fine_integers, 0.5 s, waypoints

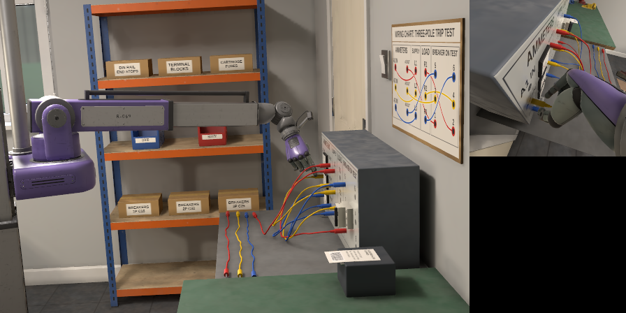R 868 -84 945, 48 -4 -88, -40 -90 -17, 9, tips 15 28 122, 15 68 123, 6 35 84, -8 30 76, -18 33 68. Base. Camera -71 -1974 1391, 32 93 -18, 94 -34 -5
86819,-8367,94507,-28993,6762,-7550,895,1465,2752,12163,1527,6780,12269,629,3514,8401,-822,3031,7645,-1839,3260,6810,0,0,0

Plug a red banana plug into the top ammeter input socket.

79748,-6076,95701,-28854,-206,-7504,430,1478,3165,12163,1528,6474,12275,658,3585,8622,-824,3100,7706,-1832,3213,7119,2,-2,0
